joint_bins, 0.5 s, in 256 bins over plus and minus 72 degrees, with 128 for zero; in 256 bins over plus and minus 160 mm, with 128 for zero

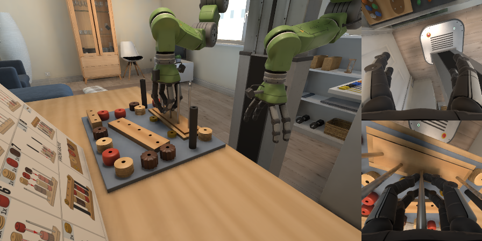R joints -30 -19 45 76 135 127 55, 387 -18 853, 0 0 -100, -33 94 0, 3, tips 19 -9 147, 18 10 147, -18 5 146, -18 -6 146. L joints -2 -63 22 122 29 -97 107, 141 197 808, 0 0 -100, -26 -97 0, 126, tips 18 74 147, 18 -74 147, -18 -74 147, -18 74 147. Torso joints 784. Base. Camera 665 528 1095, -47 -77 -43, -85 52 0

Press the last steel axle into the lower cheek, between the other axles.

128 123 142 129 116 147 116 20 128 120 130 128 139 132 128 136 131 128 119 131 128 128 128 128 128 128 128 255 128 128 128 128 128 128 128 128 128 128 128 128 128 128 128 128
